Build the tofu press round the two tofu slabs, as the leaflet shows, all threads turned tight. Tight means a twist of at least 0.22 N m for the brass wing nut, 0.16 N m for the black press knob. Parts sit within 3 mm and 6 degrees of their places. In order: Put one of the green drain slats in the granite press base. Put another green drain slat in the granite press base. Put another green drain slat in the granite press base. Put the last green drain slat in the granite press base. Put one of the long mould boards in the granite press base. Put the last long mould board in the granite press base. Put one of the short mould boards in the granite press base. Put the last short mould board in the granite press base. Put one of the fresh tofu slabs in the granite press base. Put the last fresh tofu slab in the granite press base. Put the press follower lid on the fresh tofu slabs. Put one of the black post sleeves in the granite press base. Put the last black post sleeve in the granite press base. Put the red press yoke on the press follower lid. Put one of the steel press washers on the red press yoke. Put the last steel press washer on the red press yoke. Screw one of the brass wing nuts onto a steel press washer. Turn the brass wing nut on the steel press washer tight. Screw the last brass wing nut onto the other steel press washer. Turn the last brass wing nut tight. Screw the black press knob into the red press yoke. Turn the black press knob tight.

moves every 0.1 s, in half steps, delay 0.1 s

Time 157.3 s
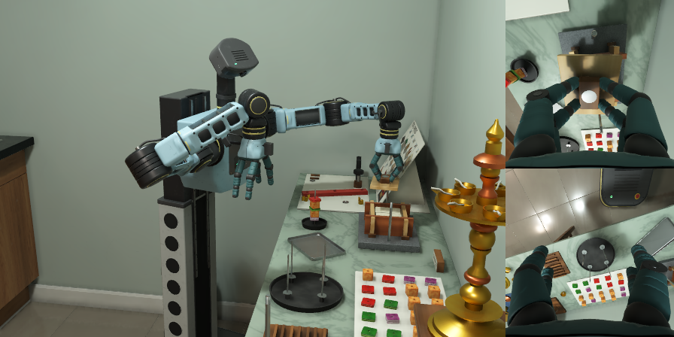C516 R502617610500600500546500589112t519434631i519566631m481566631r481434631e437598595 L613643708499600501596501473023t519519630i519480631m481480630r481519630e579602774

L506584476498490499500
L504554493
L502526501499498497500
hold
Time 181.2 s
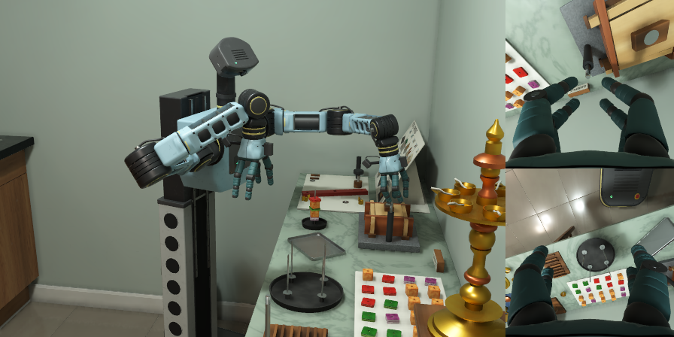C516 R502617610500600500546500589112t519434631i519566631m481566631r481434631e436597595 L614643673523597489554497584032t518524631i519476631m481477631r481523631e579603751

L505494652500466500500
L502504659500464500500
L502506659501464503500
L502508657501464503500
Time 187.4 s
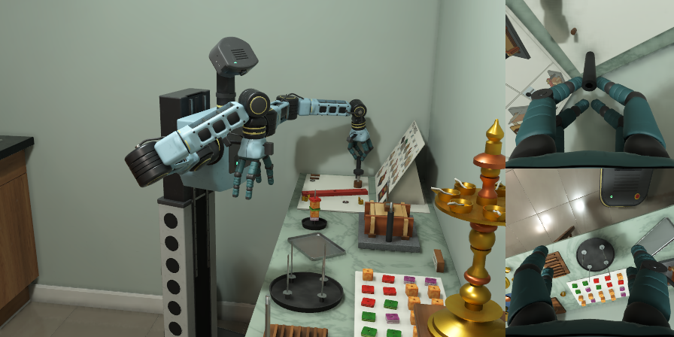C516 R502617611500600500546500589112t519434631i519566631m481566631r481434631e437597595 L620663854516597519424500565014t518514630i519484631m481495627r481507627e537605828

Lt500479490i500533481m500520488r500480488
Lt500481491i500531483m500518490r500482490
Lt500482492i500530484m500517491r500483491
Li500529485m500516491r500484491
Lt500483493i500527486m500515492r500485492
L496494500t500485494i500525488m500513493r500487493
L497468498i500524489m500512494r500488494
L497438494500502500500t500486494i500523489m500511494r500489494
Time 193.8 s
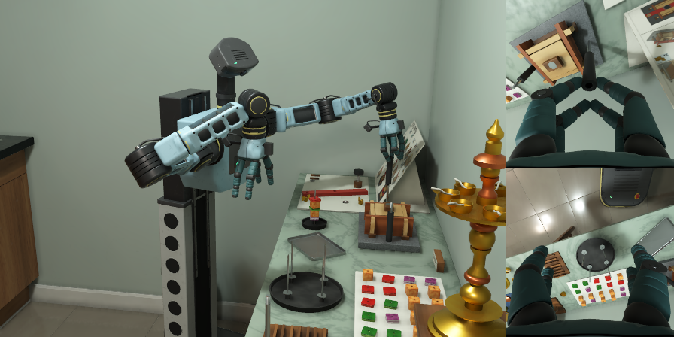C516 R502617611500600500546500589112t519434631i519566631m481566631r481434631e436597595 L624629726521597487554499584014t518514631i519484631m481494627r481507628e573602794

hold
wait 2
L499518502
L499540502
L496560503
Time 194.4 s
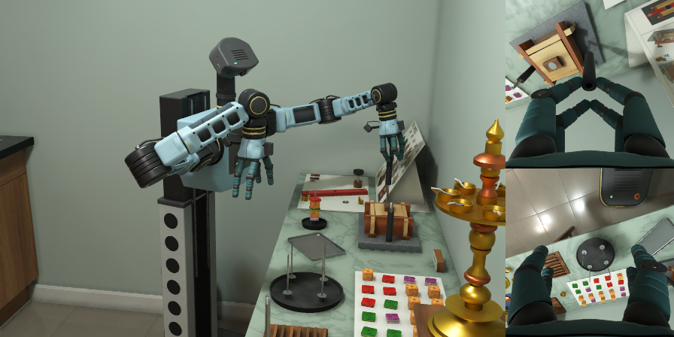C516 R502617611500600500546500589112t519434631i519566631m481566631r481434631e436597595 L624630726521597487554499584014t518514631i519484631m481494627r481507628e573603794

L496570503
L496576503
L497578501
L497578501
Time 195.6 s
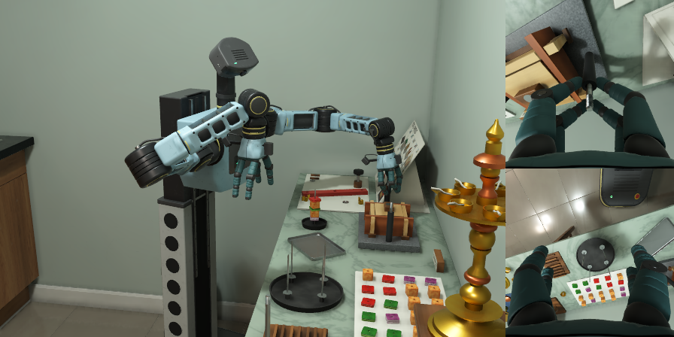C516 R502617611500600500546500589112t519434631i519566631m481566631r481434631e436597595 L624659726521597487554499584014t518515631i519484631m481494627r481507628e571612798

Lt500499500i500499500m500499500r500499500
Lt500502500i500498500m500498500r500502500
Lt500504500i500496500m500496500r500504500
Lt500511500i500490500m500487502r500512502
Lt500515500i500485500m500480503r500519503
Lt500511500i500490500m500482503r500517503
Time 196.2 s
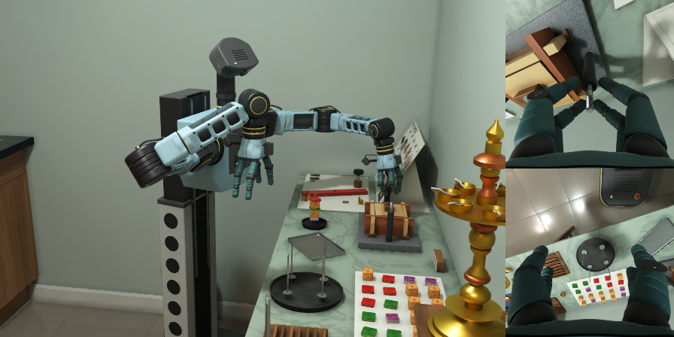C516 R502617611500600500546500589112t519434631i519566631m481566631r481434631e436597595 L624659726521597487554499584030t518523631i519477631m481486629r481515629e571612798

Lm500487501r500512501
Lr500507501
Lm500496500r500504500
L499486502
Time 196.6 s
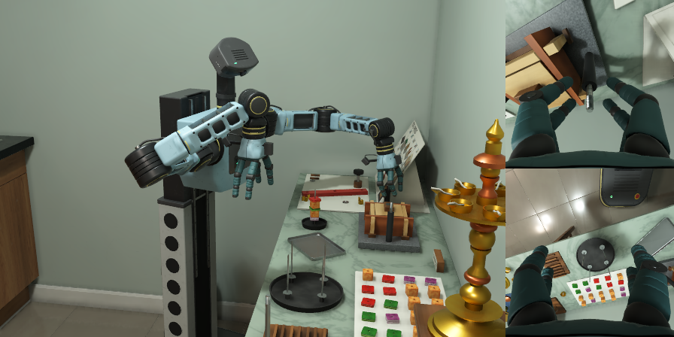C516 R502617611500600500546500589112t519434631i519566631m481566631r481434631e436597595 L624659726521597487554499584045t518531631i519469631m481471631r481529631e571612798

L499462502
L497430505
L496402511499498502500e504466497
L492400535501494503500
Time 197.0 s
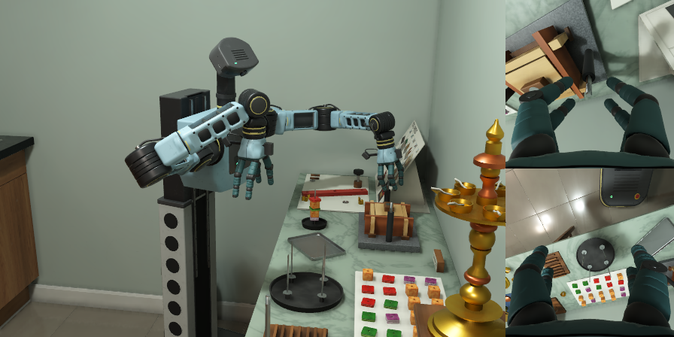C516 R502617611500600500546500589112t519434631i519566631m481566631r481434631e436597595 L624652727521597487554499584045t518531631i519469631m481470631r481531631e571611798

L487424568503488506500
L482466598506484510500
L478508616506482510500
L478542621505482512500
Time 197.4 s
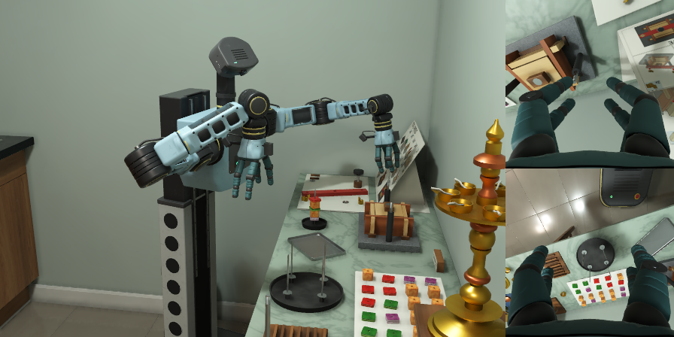C516 R502617611500600500546500589112t519434631i519566631m481566631r481434631e436597595 L621640738518598490548500588045t518531631i519469631m481470631r481531631e569606802

L479564619505480512500
L479574615505480512500
L479578612506482510500
L478578609506482510500
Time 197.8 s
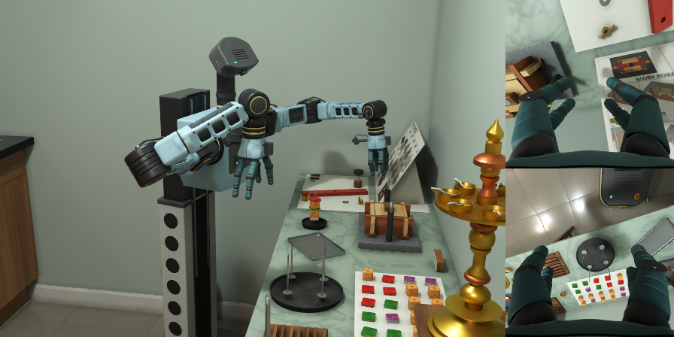C516 R502617611500600500546500589112t519434631i519566631m481566631r481434631e436597595 L618651758513599494538501593045t518531631i519469631m481470631r481531631e559607814

L478574605506484510500
L480566592504484509500
L485554576503488506500
L489536553502492505500
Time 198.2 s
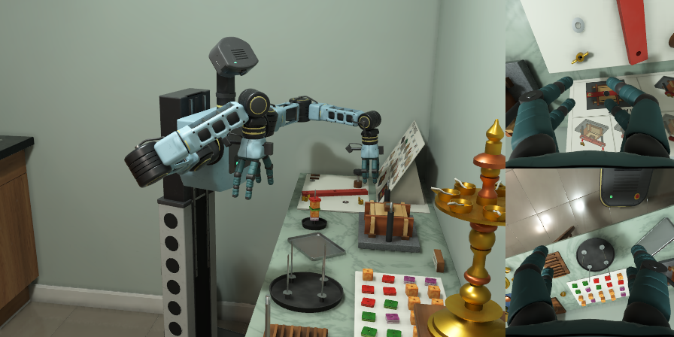C516 R502617611500600500546500589112t519434631i519566631m481566631r481434631e436597595 L614664776507600497529500596045t518531631i519469631m481470631r481531631e549607822

hold
L496506511502498501500
hold
hold
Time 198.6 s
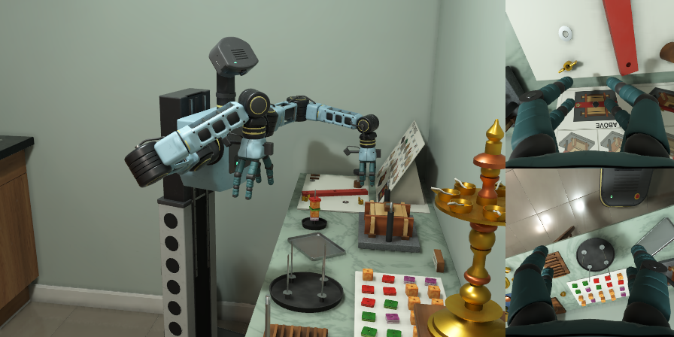C516 R502617611500600500546500589112t519434631i519566631m481566631r481434631e436597595 L613668781506600498526500596045t518531631i519469631m481470631r481531631e546606824

L498498499
B500499501
B504493510
B511481527
B518468545
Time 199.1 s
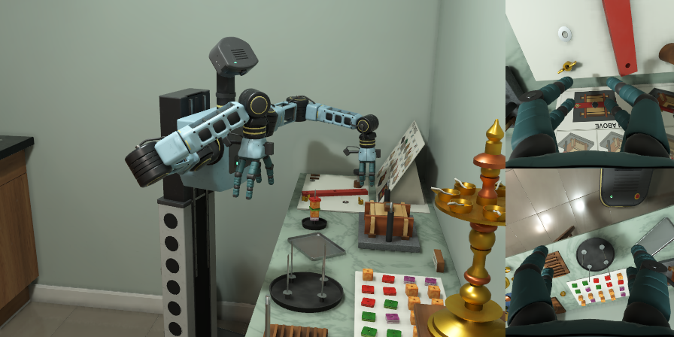C516 R503616611500600500545500589112t519434631i519566631m481566631r481434631e438597593 L613668781506600498525500597045t518531631i519469631m481470631r481531631e546606823

B523459557
B526455562
B526457561
B522463553
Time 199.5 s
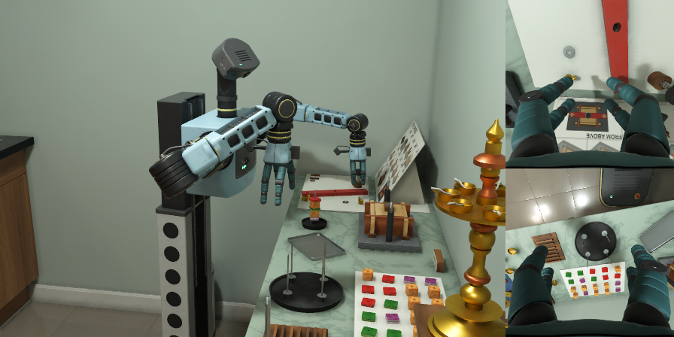C516 R521617598500600500531500595112t519434631i519566631m481566631r481434631e459597572 L603667784506600500510500599045t518531631i519469631m481470631r481531631e530606816

B516473538
B508486520
hold
hold
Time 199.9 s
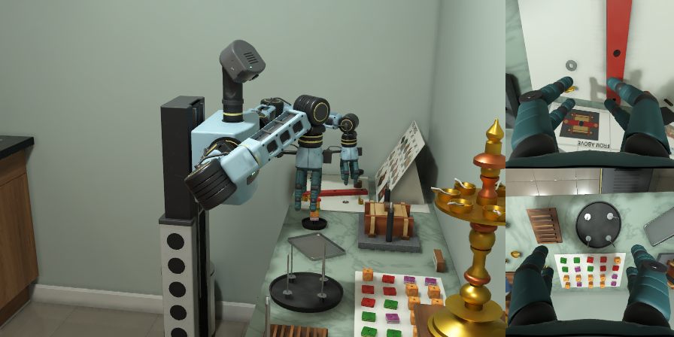C516 R537617591499600500519500598112t519434631i519566631m481566631r481434631e478597558 L596667785506600501498500600045t518531631i519469631m481470631r481531631e519606808

hold
hold
hold
hold
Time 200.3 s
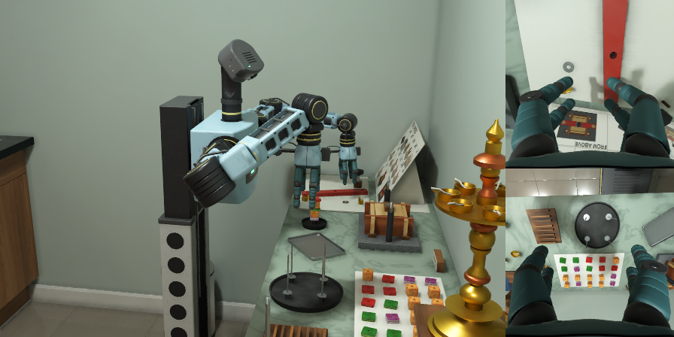C516 R536616592500600500519500598112t519434631i519566631m481566631r481434631e477597558 L595668786506600500498500600045t518531631i519469631m481470631r481531631e519606809

hold
hold
hold
hold
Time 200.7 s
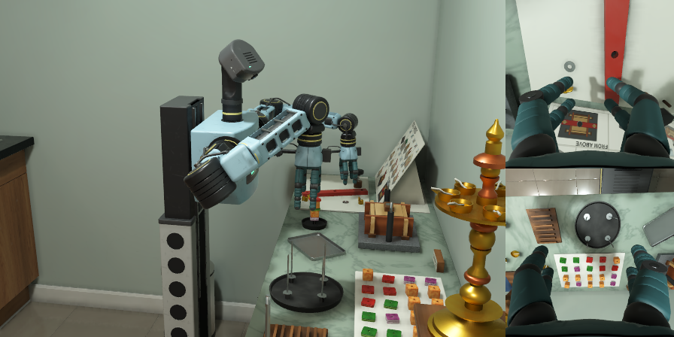C516 R536617592500600500519500598112t519434631i519566631m481566631r481434631e477597558 L596667786506600500498500600045t518531631i519469631m481470631r481531631e519606809

hold
L486506513499496502500
L471512527500492504500
L455520544499490506500
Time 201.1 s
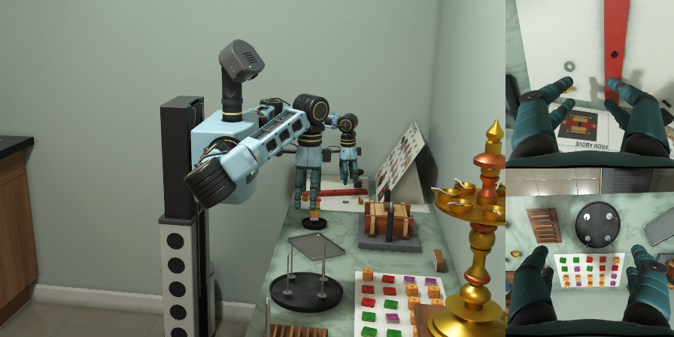C516 R536617592500600500519500598112t519434631i519566631m481566631r481434631e477597558 L595668786506600500498500600045t518531631i519469631m481470631r481531631e519606809

L447524550501488507500
L449524550501488507500
L459520541501490507500
L474512527500494504500
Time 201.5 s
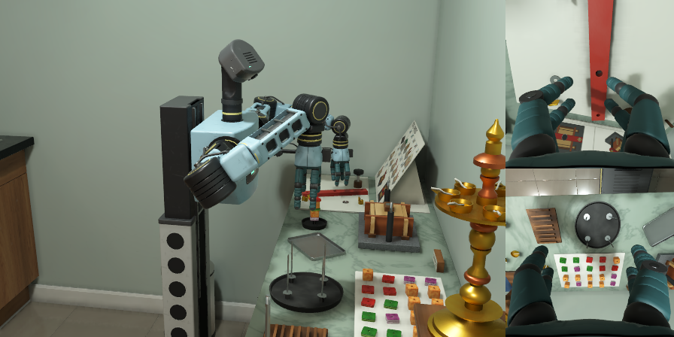C516 R536617592500600500519500598112t519434631i519566631m481566631r481434631e477597558 L587672794502600500491500600045t518531631i519469631m481470631r481531631e512604810

hold
L494500503500498500500
hold
hold
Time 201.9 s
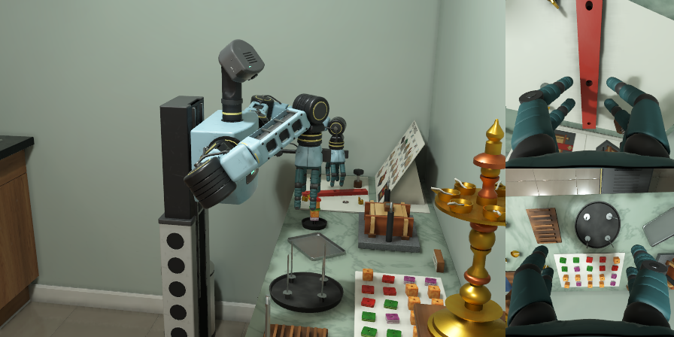C516 R536617592500600500519500598112t519434631i519566631m481566631r481434631e477597558 L584673797500600500488500599045t518531631i519469631m481470631r481531631e510603810

hold
hold
hold
L499500497
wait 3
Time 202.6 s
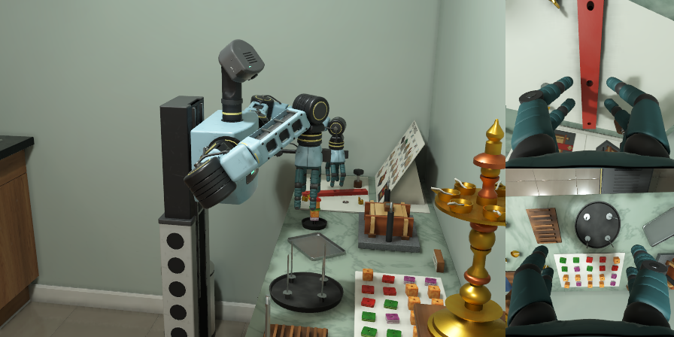C516 R536617592500600500519500598112t519434631i519566631m481566631r481434631e477597558 L584673797500600500488500599045t518531631i519469631m481470631r481531631e510603810

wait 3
L500514500
L502528501
L502542501
L499544502
L497542501
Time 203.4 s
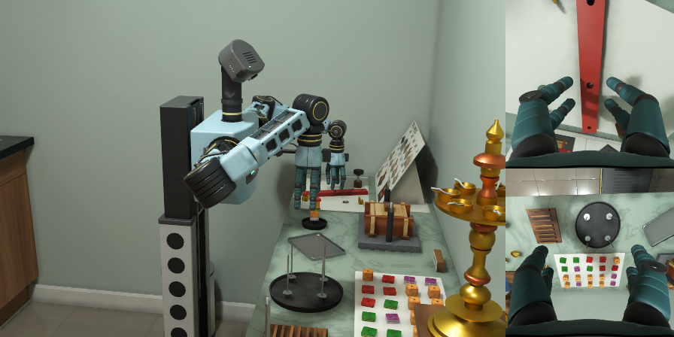C516 R536617592500600500519500598112t519434631i519566631m481566631r481434631e477597558 L585677797500600500488500599045t518531631i519469631m481470631r481531631e511604810

L498536499
L498522499
L498510499
hold
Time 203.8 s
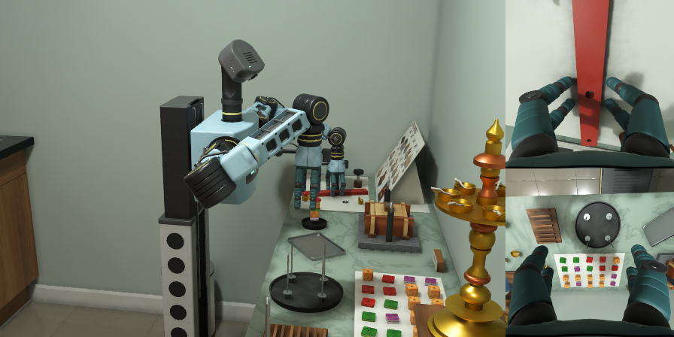C516 R536617592500600500519500598112t519434631i519566631m481566631r481434631e477597558 L585684797500600500488500599045t518531631i519469631m481470631r481531631e513605810

hold
hold
Lt500489500i500511500m500510500r500489500
Lt500492498i500512497m500511498r500489498
Lt500496500i500504500m500503500r500496500
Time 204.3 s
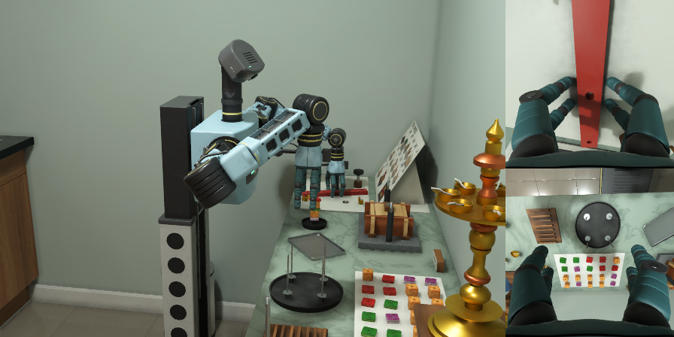C516 R536617592500600500519500598112t519434631i519566631m481566631r481434631e477597558 L585684797500600500488500599041t518529631i519471631m481471631r481529631e513605810

Li500501500m500501500
Lt500488497i500517495m500516496r500483495
Lt500477491i500533485m500532486r500467485
Lt500471486i500542476m500541477r500458476
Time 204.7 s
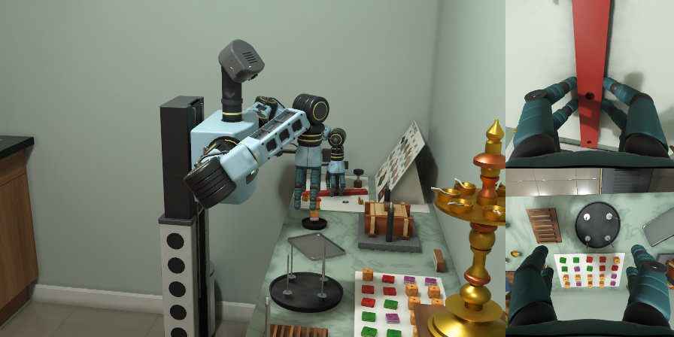C516 R536617592500600500519500598112t519434631i519566631m481566631r481434631e477597558 L585684797500600500488500599029t518523631i519478631m481478630r481523631e513605810

Li500541476
Lr500460477
Lt500474488
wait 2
L498472499
L499442493500504500500
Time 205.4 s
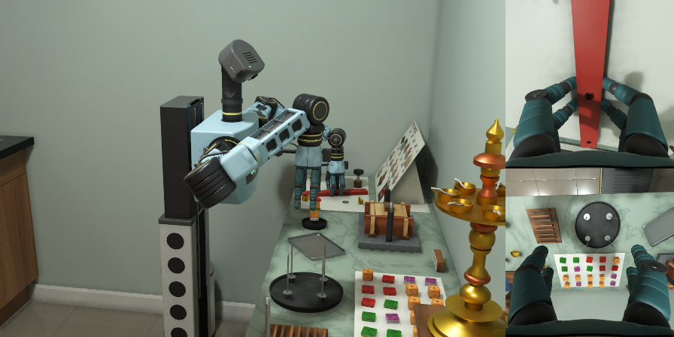C516 R536617592500600500519500598112t519434631i519566631m481566631r481434631e477597558 L585684797500600500488500599027t518521630i519478631m481478630r481521630e513605810

L507410472500516500500
L514394446500530500500
L522390420500544500500
L530396402500554500500
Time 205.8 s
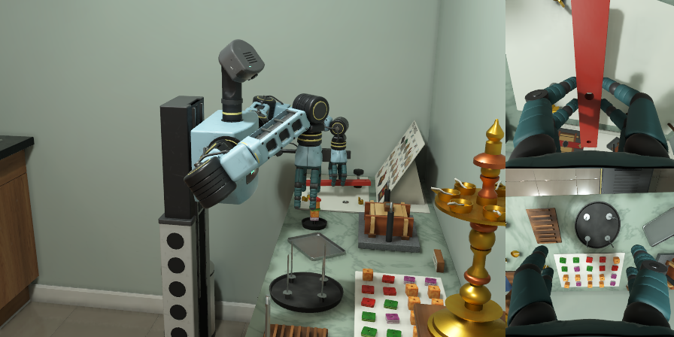C516 R536617592500600500519500598112t519434631i519566631m481566631r481434631e477597558 L586670792500600500498500600027t518521630i519478631m481478630r481521630e512604810

L531402391500560500500
L533406388500562500500
L531406387500562500500
Re502500501 L532410385500562500500e595506461
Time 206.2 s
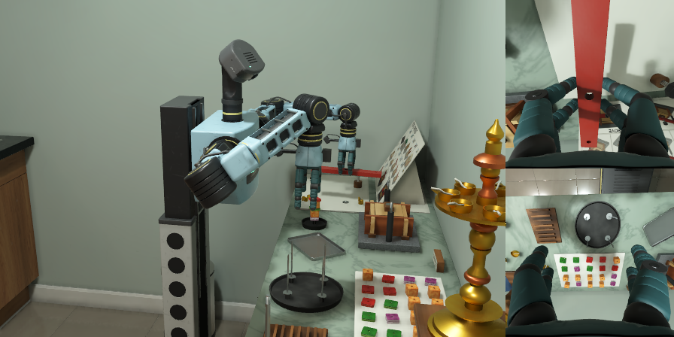C516 R536617592500600500519500598112t519434631i519566631m481566631r481434631e477597558 L592654774500600500533500594027t518521630i519478631m481478630r481521630e522606808

L532420381499566502500
L535434375499570502500
L537458367500574500500
L539478361498576499500
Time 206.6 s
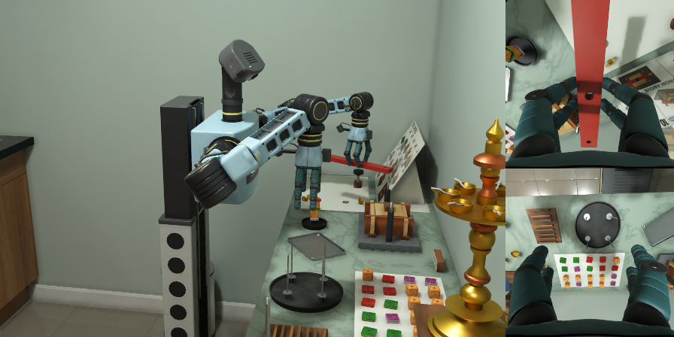C516 R536617592500600500519500598112t519434631i519566631m481566631r481434631e477597558 L599641754499600500567500574027t518521630i519478631m481478630r481521630e539606800

L540492359498578499500
L538498358498578499500
Re502498501 L538500358498578499500e575482398
L538500358498578499500e568478391
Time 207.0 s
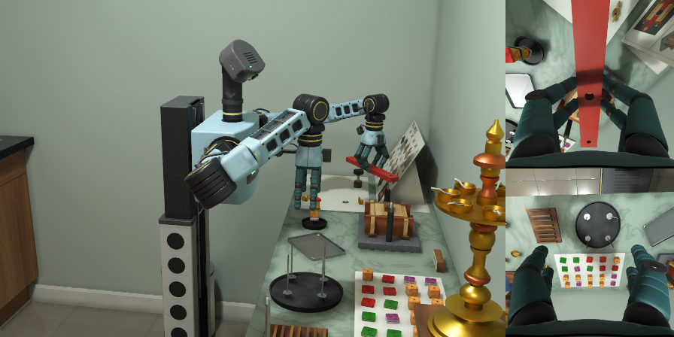C516 R536617592500600500519500598112t519434631i519566631m481566631r481434631e477597558 L606640729499600500593501536027t518521630i519478631m481478630r481521630e555607785

L538502366498576499500e555478389
L535508375497570498500
L528524405497552498500
L516536438497534496500
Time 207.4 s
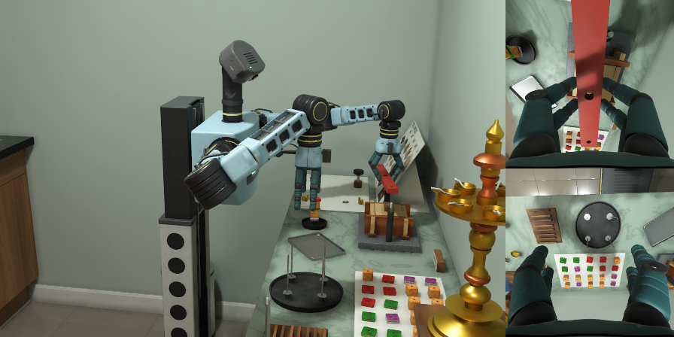C516 R536617592500600500519500598112t519434631i519566631m481566631r481434631e477597558 L613641706498600500600502493027t518521630i519478631m481478630r481521630e566604766

L508532473499516497500
hold
L499504502m500540476r500461477
L498498503498500499500
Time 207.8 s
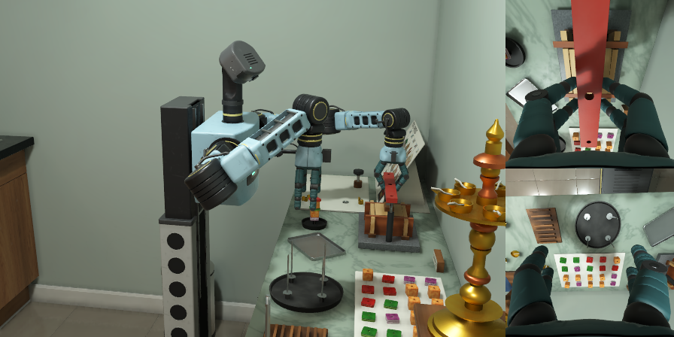C516 R536617592500600500519500598112t519434631i519566631m481566631r481434631e477598558 L615646701499600500598501482027t518521630i519478631m481478630r481521630e568605759

hold
hold
hold
hold
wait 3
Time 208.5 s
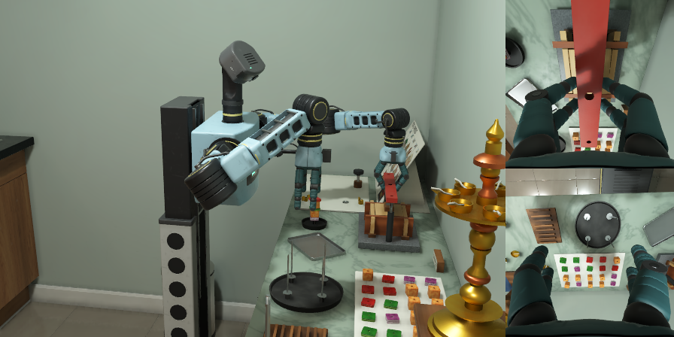C516 R536617592500600500519500598112t519434631i519566631m481566631r481434631e477598558 L615646701499600500598501482027t518521630i519478631m481478630r481521630e568605760

L496498503
hold
hold
L498496503
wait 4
L500500500
L502502501499498502500
L500504500
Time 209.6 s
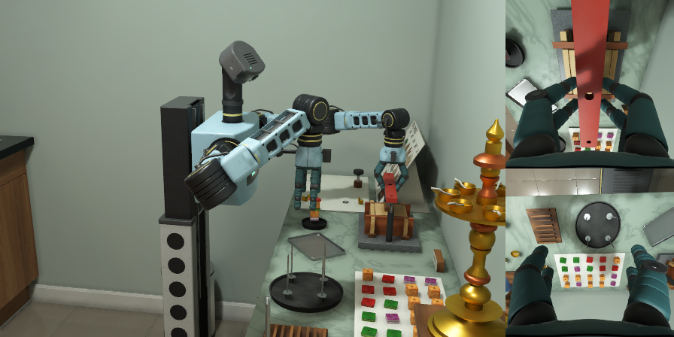C516 R536617592500600500519500598112t519434631i519566631m481566631r481434631e477598558 L615646701499600500598501482027t518521630i519478631m481478630r481521630e568605760

L499504502
L496506503t500475489i500541475m500540475
L496508503
L496508503
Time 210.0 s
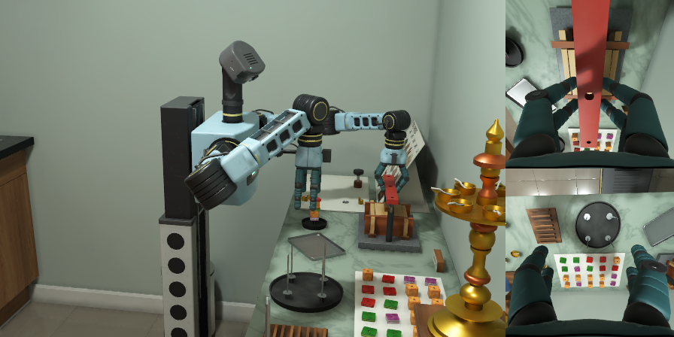C516 R536617592500600500519500598112t519434631i519566631m481566631r481434631e477598558 L615648701498600499598501483027t518521630i519478631m481478630r481521630e568606760

L499510502
L499510502
L497510501
L497510501
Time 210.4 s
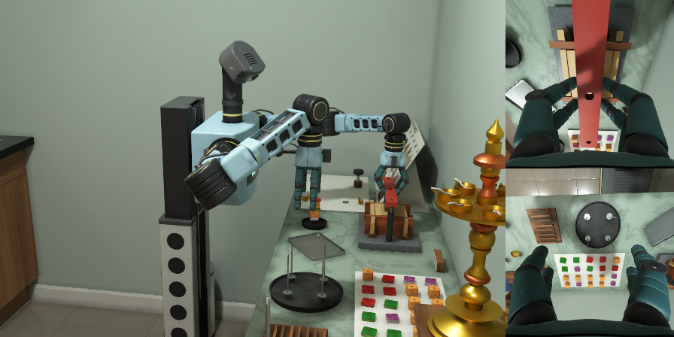C516 R536617592500600500519500598112t519434631i519566631m481566631r481434631e477598558 L615650701498600499598501483027t518521630i519478631m481478630r481521630e568607760

L497510501
L498510503
L498510503
L496510503
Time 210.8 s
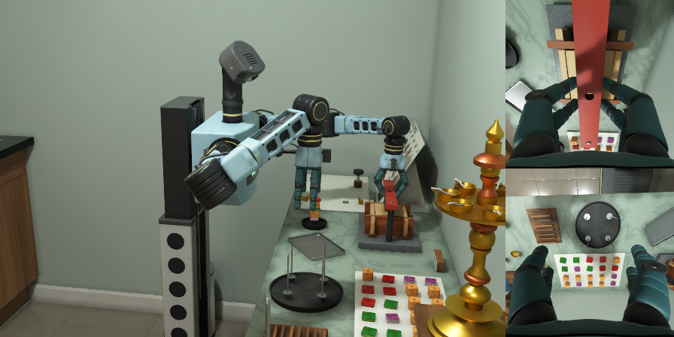C516 R536617592500600500519500598112t519434631i519566631m481566631r481434631e477598558 L615652701499600499598501483027t518521630i519478631m481478630r481521630e568608760

L497510501
L497512501
L497512501
L497510501
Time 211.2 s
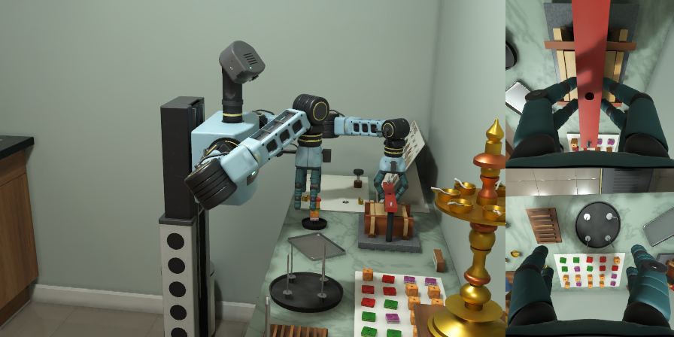C516 R536617592500600500519500598112t519434631i519566631m481566631r481434631e477598558 L615654701498600499598501483027t518522630i519478630m481478630r481521630e568609761

L499506502
L499502502
hold
hold
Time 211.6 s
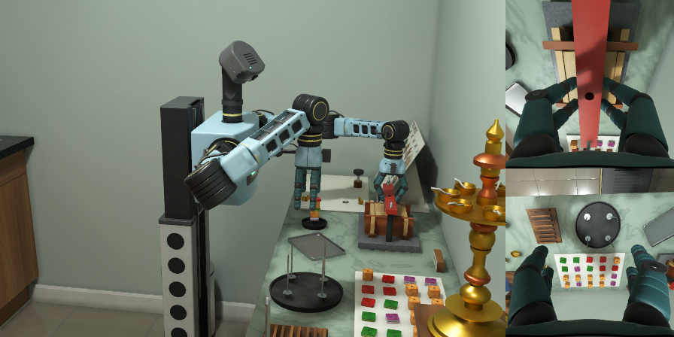C516 R536617592500600500519500598112t519434631i519566631m481566631r481434631e477598558 L615656701499600500598501483027t518522630i519478630m481478630r481521630e568610761

L499502502t500480493i500533484m500532484r500469485
Lt500493498i500512496m500512496r500489496
Lt500501500i500499500m500499500r500501500
Lt500503500i500497500m500497500r500503500
Lt500504500i500496500m500496500r500504500
hold
L496500503i500497500r500503500
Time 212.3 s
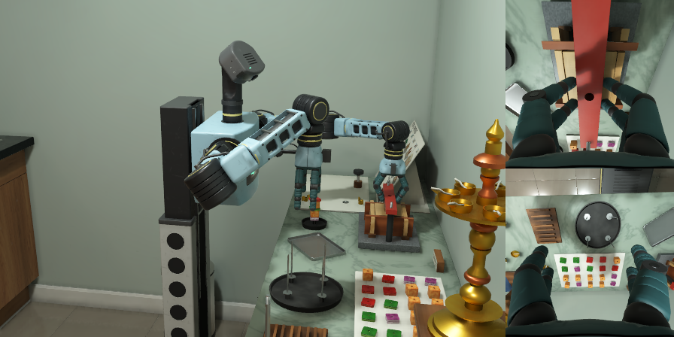C516 R536617592500600500519500598112t519434631i519566631m481566631r481434631e477598558 L615656701499600499598501483035t518526630i519474631m481474630r481525631e568610760

L496498503t500502500m500498500
L496494503i500498500r500502500
L499478502t500502501m500498501
L499458502
